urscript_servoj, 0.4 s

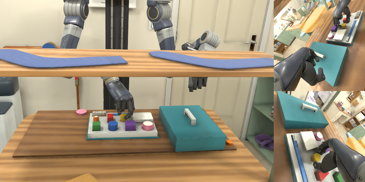R joints 18 29 -56 89 24 -68 0, 493 8 66, 0 0 -100, 76 65 0, 32, tips 15 22 125, 24 69 126, 6 68 125, -10 43 56, -22 41 51. L joints 45 25 -17 101 41 -102 -46, 455 310 151, 0 0 -100, -82 58 0, 11, tips 18 -28 107, 17 -66 108, 6 -44 74, -10 -40 66, -21 -39 60. Torso joints 688. Base. Camera 1468 -67 541, -93 12 -35, 11 99 4
servoj([0.3198, 0.4995, -0.9730, 1.5571, 0.4169, -1.1863, 0.0045]) # right
rq_move(171) # right
set_thumb([0.015, 0.022, 0.125]) # right
set_index([0.024, 0.069, 0.126]) # right
set_middle([0.006, 0.068, 0.125]) # right
set_ring([-0.010, 0.043, 0.056]) # right
set_little([-0.022, 0.041, 0.051]) # right
servoj([0.7812, 0.4422, -0.2910, 1.7691, 0.7115, -1.7866, -0.8055]) # left
rq_move(225) # left
set_thumb([0.018, -0.028, 0.107]) # left
set_index([0.017, -0.066, 0.108]) # left
set_middle([0.006, -0.044, 0.074]) # left
set_ring([-0.010, -0.040, 0.066]) # left
set_little([-0.021, -0.039, 0.060]) # left
set_torso([0.688])
set_base([0.000, 0.000, 0.0000])

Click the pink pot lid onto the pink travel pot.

servoj([0.5090, 0.3827, -0.9768, 1.7795, 0.4203, -1.3385, -0.1211]) # right
rq_move(70) # right
set_thumb([0.015, 0.004, 0.125]) # right
set_index([0.024, 0.089, 0.126]) # right
set_middle([0.006, 0.089, 0.126]) # right
set_ring([-0.010, 0.041, 0.061]) # right
set_little([-0.021, 0.040, 0.058]) # right
servoj([0.7817, 0.4416, -0.2908, 1.7706, 0.7117, -1.7874, -0.8056]) # left
rq_move(224) # left
set_index([0.017, -0.065, 0.108]) # left
set_ring([-0.010, -0.040, 0.065]) # left
set_base([0.000, 0.000, 0.0001])
